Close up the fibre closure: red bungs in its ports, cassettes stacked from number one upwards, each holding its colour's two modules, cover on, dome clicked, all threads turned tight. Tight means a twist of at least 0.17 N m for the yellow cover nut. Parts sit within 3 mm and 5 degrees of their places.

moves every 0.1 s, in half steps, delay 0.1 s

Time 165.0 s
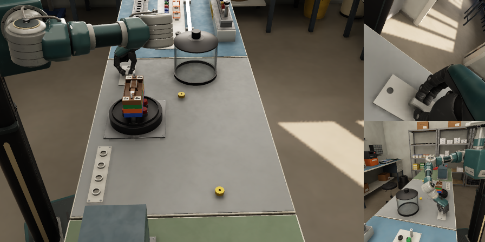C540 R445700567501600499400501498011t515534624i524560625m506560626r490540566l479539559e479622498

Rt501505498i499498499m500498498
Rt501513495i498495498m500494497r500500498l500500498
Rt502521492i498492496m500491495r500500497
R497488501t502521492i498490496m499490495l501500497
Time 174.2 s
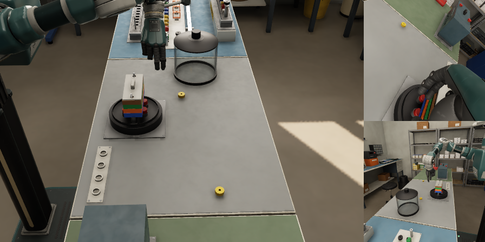C540 R482660517500600500509500400036t514522624i524572625m506572625r490540566l478540559e456584470

R548604545503426499500e518576514
R547602543503430499500e517588501
R542596538503436499500e513590495
R530574531503450497500e508570493
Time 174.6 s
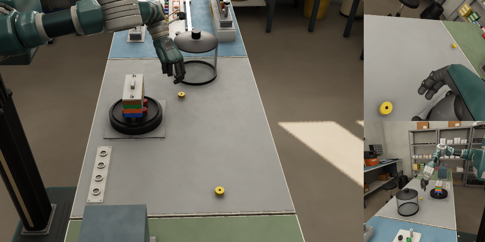C540 R493681526500600499558500418036t514522624i524572625m506572625r490540566l478540559e460598475

R517548521503468497500
R509524510501484498500
hold
hold
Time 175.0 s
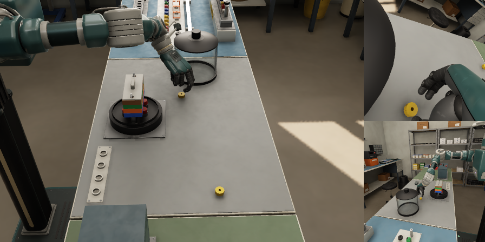C540 R498692531501600500577499436036t514522624i524572625m506572625r490540566l478540559e460608474

hold
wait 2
R496498500
R496498498
hold
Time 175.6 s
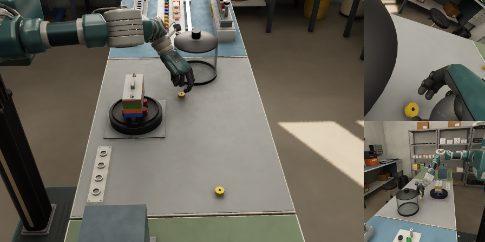C540 R498692531501600500577499437036t514522624i524572625m506572625r490540566l478540559e460608474

hold
R497500501
hold
R497504501
R499510502502500501500
R499522502t501504501i500495500m500495500
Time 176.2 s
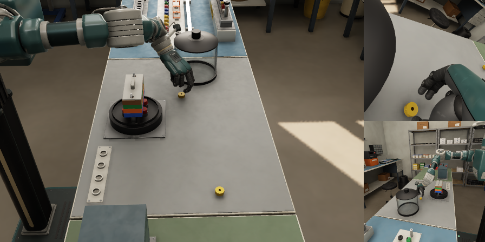C540 R498693530501600500577499437036t514522624i524572625m506572625r490540566l478540559e460608474

R497536501
R497538501t501504500i500495500m500495500
R497530501t500505500i500495500m500495500e499546488
R497518501t500505500i500495500m500495500e499536488
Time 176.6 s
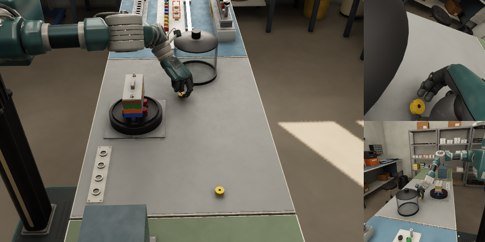C540 R498699530500600501577500436027t515525625i524567625m506567625r490540566l478540559e460612475

Rt500504500i500495500m501495500
Ri500495500m501495500
Ri500499499m500499499
Rt501510497i499497498m499497498r500500499l501500499
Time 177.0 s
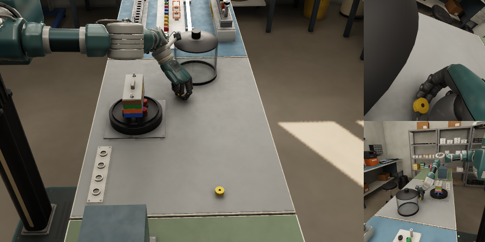C540 R498701530500600501577500437019t515528625i524562626m507562626r490540566l478540559e460617474

R500492500t502518495i499494498m499494497r500500497l501500497
R500478500t502521493i498491497m500491496
R491452491i498490497r500500497
R478424477i498489497m500490496r500500497l500500498
